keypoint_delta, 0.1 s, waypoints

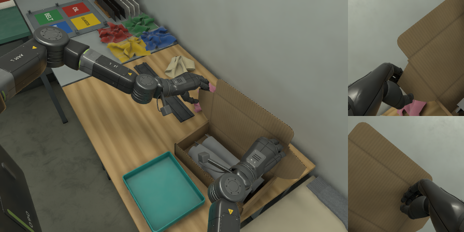R 267 654 433, 52 71 48, 52 -71 48, 4, tips 15 37 125, 21 56 125, 4 56 125, -12 57 122, -27 59 110. L 94 663 663, 52 82 24, -75 57 -34, 30, tips 15 -25 124, 21 -69 125, 4 -69 125, -13 -70 122, -28 -71 109. Base. Camera 841, 0 76 65, 100 0 0

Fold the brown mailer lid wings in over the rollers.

R501500501497504497502497502t500499500i500499500m500501500r500500500l500500500 L496500488503497499498503494t500500500i500501500m500500500r500500500l500500500 B500500500
